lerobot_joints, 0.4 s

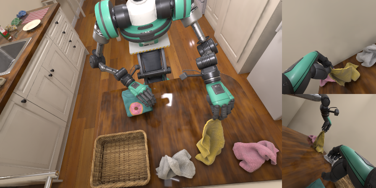R joints 9 37 -27 128 30 -36 5, 464 -40 908, 45 36 -82, 62 54 58, 57, tips 15 11 125, 21 82 125, 4 83 125, -12 84 121, -28 85 109. L joints 38 25 -18 106 7 -75 29, 632 221 990, 37 4 -93, -92 -11 -38, 0, tips 14 -51 120, 23 -54 126, 4 -56 126, -13 -49 122, -28 -51 110. Torso joints 252. Base. Camera 853 16 1556, -56 -13 -82, 7 98 -20
{"right_j1.pos": 8.5, "right_j2.pos": 36.8, "right_j3.pos": -26.7, "right_j4.pos": 128.3, "right_j5.pos": 29.6, "right_j6.pos": -35.9, "right_j7.pos": 4.6, "right_grip.pos": 59, "right_thumb_x.pos": 15.0, "right_thumb_y.pos": 10.8, "right_thumb_z.pos": 124.6, "right_index_x.pos": 20.7, "right_index_y.pos": 82.3, "right_index_z.pos": 125.2, "right_middle_x.pos": 4.1, "right_middle_y.pos": 82.9, "right_middle_z.pos": 125.3, "right_ring_x.pos": -12.0, "right_ring_y.pos": 83.6, "right_ring_z.pos": 121.5, "right_little_x.pos": -27.5, "right_little_y.pos": 85.2, "right_little_z.pos": 109.2, "left_j1.pos": 38.3, "left_j2.pos": 24.5, "left_j3.pos": -18.0, "left_j4.pos": 106.3, "left_j5.pos": 7.3, "left_j6.pos": -74.8, "left_j7.pos": 29.0, "left_grip.pos": 0, "left_thumb_x.pos": 14.4, "left_thumb_y.pos": -50.7, "left_thumb_z.pos": 120.1, "left_index_x.pos": 22.7, "left_index_y.pos": -53.9, "left_index_z.pos": 125.5, "left_middle_x.pos": 4.2, "left_middle_y.pos": -55.6, "left_middle_z.pos": 125.9, "left_ring_x.pos": -12.7, "left_ring_y.pos": -49.1, "left_ring_z.pos": 121.9, "left_little_x.pos": -27.8, "left_little_y.pos": -51.1, "left_little_z.pos": 109.6, "t1.pos": 252.0, "forward.pos": 0.0, "left.pos": 0.0, "turn_left.pos": 0.0}

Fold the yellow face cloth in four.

{"right_j1.pos": 8.8, "right_j2.pos": 43.8, "right_j3.pos": -27.9, "right_j4.pos": 127.3, "right_j5.pos": 38.7, "right_j6.pos": -26.9, "right_j7.pos": 0.4, "right_grip.pos": 60, "right_thumb_x.pos": 15.1, "right_thumb_y.pos": 10.5, "right_thumb_z.pos": 124.6, "right_index_x.pos": 20.7, "right_index_y.pos": 82.5, "right_index_z.pos": 125.2, "right_middle_x.pos": 4.1, "right_middle_y.pos": 83.1, "right_middle_z.pos": 125.3, "right_ring_x.pos": -12.0, "right_ring_y.pos": 84.1, "right_ring_z.pos": 121.5, "right_little_x.pos": -27.4, "right_little_y.pos": 86.1, "right_little_z.pos": 109.1, "left_j1.pos": 35.5, "left_j2.pos": 27.7, "left_j3.pos": -15.0, "left_j4.pos": 116.0, "left_j5.pos": 15.2, "left_j6.pos": -77.3, "left_j7.pos": 24.7, "left_grip.pos": 0, "left_thumb_x.pos": 19.3, "left_thumb_y.pos": -73.4, "left_thumb_z.pos": 106.7, "left_index_x.pos": 19.2, "left_index_y.pos": -35.1, "left_index_z.pos": 116.4, "left_middle_x.pos": 4.4, "left_middle_y.pos": -44.3, "left_middle_z.pos": 120.3, "left_ring_x.pos": -12.6, "left_ring_y.pos": -49.5, "left_ring_z.pos": 121.8, "left_little_x.pos": -27.8, "left_little_y.pos": -51.7, "left_little_z.pos": 109.6, "t1.pos": 251.9, "forward.pos": 0.0, "left.pos": 0.0, "turn_left.pos": 0.0}
